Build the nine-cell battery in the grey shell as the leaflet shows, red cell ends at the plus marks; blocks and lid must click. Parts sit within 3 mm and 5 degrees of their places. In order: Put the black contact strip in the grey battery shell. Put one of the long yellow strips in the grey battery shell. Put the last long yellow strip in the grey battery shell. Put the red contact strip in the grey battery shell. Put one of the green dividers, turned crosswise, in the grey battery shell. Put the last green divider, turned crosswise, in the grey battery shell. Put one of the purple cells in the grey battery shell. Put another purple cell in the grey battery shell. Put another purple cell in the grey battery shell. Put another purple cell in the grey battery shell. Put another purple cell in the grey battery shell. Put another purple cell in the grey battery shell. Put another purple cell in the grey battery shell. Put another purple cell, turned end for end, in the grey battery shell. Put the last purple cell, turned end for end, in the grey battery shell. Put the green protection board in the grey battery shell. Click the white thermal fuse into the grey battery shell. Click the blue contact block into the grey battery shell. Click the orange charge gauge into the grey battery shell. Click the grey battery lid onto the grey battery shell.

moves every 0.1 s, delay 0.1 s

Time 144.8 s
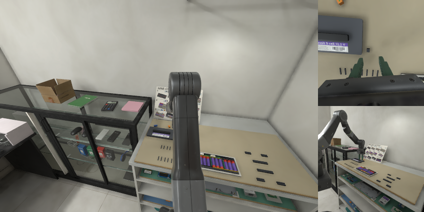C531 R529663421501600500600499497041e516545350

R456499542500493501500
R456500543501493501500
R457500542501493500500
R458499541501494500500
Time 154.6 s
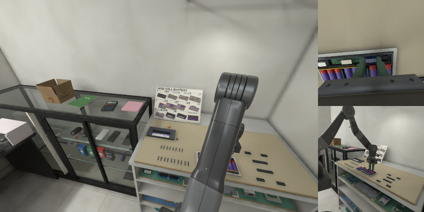C531 R599671376500600500597500478029e555541336

hold
R499499499
R498492501
R495484504500502500500
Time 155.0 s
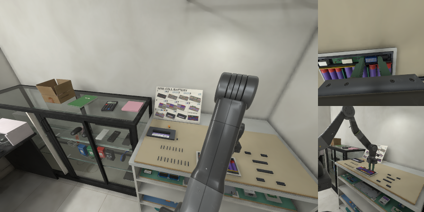C531 R598671376500600500597501478035e554540335

R483480516500506500500
R469482529500510500500
R459489539500513500500
R455495544500515500500
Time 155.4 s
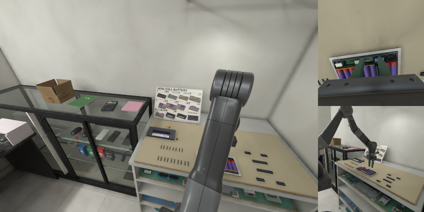C531 R589663385500600500594500467035e546538337

R454499545500516500500
R453500545500518500500
R453499545500519500500
R454499545501519500500
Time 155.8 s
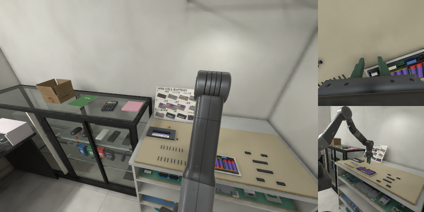C531 R569663405500600500583500444035e535543346

R455500544501519501500
R455500544500519501500
R454500545500519500500
R454499545501518500500
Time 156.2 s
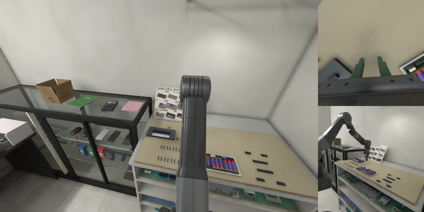C531 R550663426500600499563499422035e525551356

R455499544501517500500
R457500542501516501500
R461501538501514501500
R467502532501511500500
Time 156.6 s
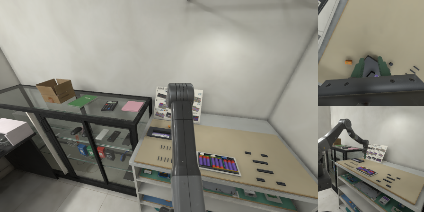C531 R532663443500600500544500410035e518559363

R474505525500508500500
R481507518500506501500
R490508510501503501500
R496507504501501500500
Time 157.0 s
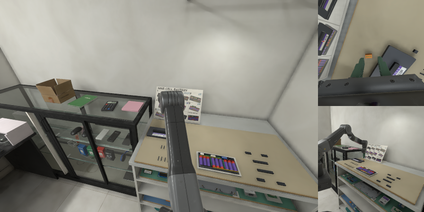C531 R520666455500600499531499405035e511571370

hold
hold
hold
hold
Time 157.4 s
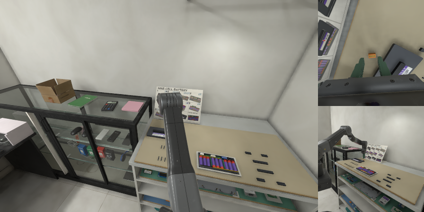C531 R519667456500600500530500405035e511572371

hold
R502499498
hold
hold
hold
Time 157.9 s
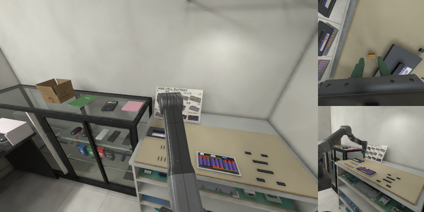C531 R520667456500600500530500405035e511572371

R501504498500501500500
R502509497
R501512497500501500500
R501510498
R500507499
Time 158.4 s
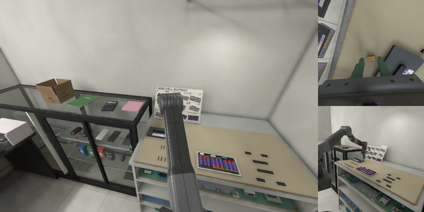C531 R520671455500600500529500404035e511574372

R500504499
hold
hold
R501499499500500500475
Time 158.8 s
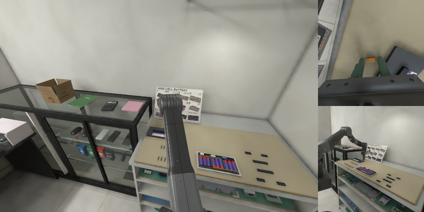C531 R520673455500600500529500404035e511574372

hold
hold
hold
hold
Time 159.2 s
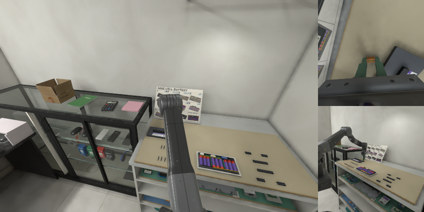C531 R520673455500600500529500404021e511574372

hold
R501491498501499500500
R504483495501498500500
R515475485500495500500
R528474474499491500500
R538481465500488501500
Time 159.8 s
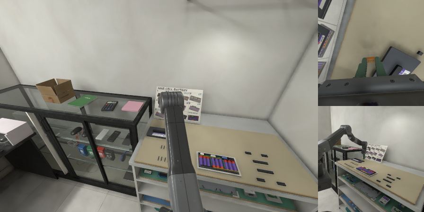C531 R524666451500600500535500406021e514565367

R544492459500487500500
R547497456500486500500
R547498456499484500500
R547499457499483500500
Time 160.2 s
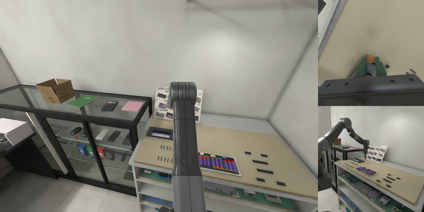C531 R543662434499600501553501415021e525552357

R546500457500483499500
R546499457500483499500
R547498457500483500500
R547499457500483500500
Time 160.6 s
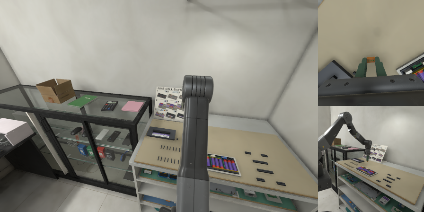C531 R561662418500600501571501430021e532546350

R546500456499483500500
R546499457499483499500
R546499457500483499500
R545499458500485500500
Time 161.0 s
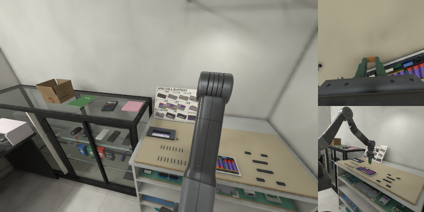C531 R584662397500600500589500453021e545540340

R543500459500487500500
R538501464500489499500
R533502469500490499500
R525504477499493499500
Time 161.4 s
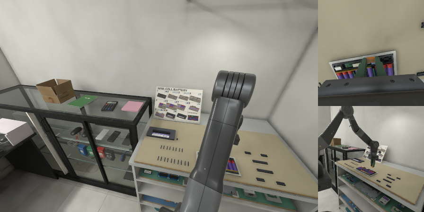C531 R601663380499600501596501471021e555539333

R518507483499495500500
R509508490
R503507496
R499504499500500499500
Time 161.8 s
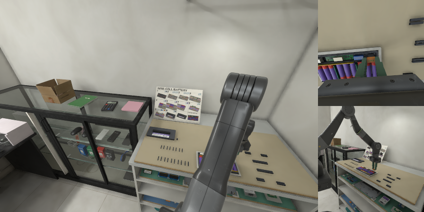C531 R608666374499600500597501477021e559541333

hold
hold
hold
hold
hold
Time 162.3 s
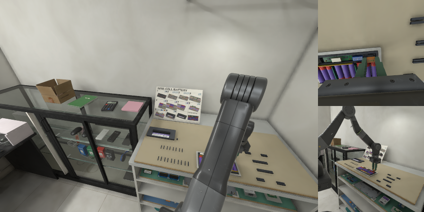C531 R608667374500600500597500477021e559541333

R499500500
R498500500
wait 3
R499502500
R499505500500499500500
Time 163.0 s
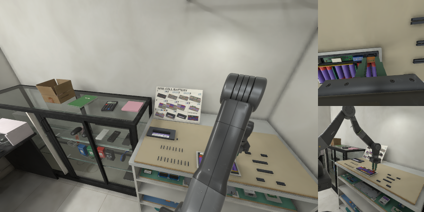C531 R608667374500600500597500477021e559541333

R499507499
R499506499
R499505499
R499505500
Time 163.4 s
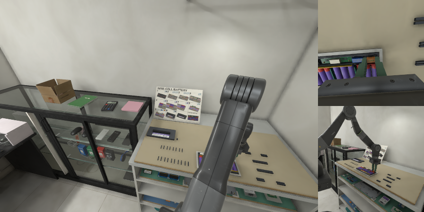C531 R608670374500600500598500478021e560543335

R499505500
R499505499
R499507499
R499509499
